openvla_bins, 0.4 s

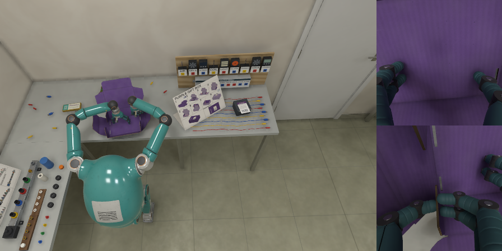R -408 -96 1977, 2 37 93, -99 12 -3, 0, tips 0 -10 130, 12 5 129, -12 7 131. L -558 -28 1992, 4 54 84, -100 4 3, 113, tips 0 66 145, 12 -65 146, -12 -63 147. Base. Camera 1646, -4 -55 -83

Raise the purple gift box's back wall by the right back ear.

125 112 130 103 123 116 0 128 128 128 128 128 128 128 128 128 128 130 127 128 128 128 232 128 128 128 128 128 128 128 128 128 128 128 128
